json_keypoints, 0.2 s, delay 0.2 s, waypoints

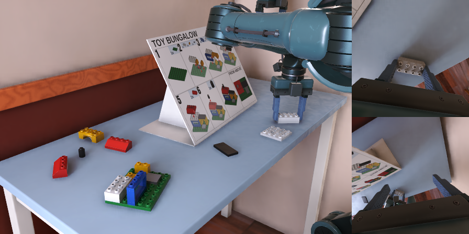R 539 -238 246, -1 1 -100, 0 -100 -1, 110. L 351 -108 19, 0 0 -100, -62 -78 0, 63. Base. Camera -191 785 414, 71 -59 -37, -64 -77 0
{"right": {"points": [539.6, -238.5, 365.6, 538.6, -172.6, 246.0, 538.6, -302.6, 245.1]}, "left": {"points": [350.8, -107.4, 138.8, 325.0, -140.4, 18.8, 377.0, -75.3, 18.7]}, "base": [0.0, 0.0, 0.000]}

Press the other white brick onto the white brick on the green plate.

{"right": {"points": [538.5, -238.0, 365.6, 538.5, -173.0, 245.6, 538.5, -303.0, 245.6]}, "left": {"points": [350.4, -104.5, 147.8, 328.0, -133.3, 27.8, 373.3, -76.7, 27.7]}, "base": [-0.2, -0.2, 0.000]}
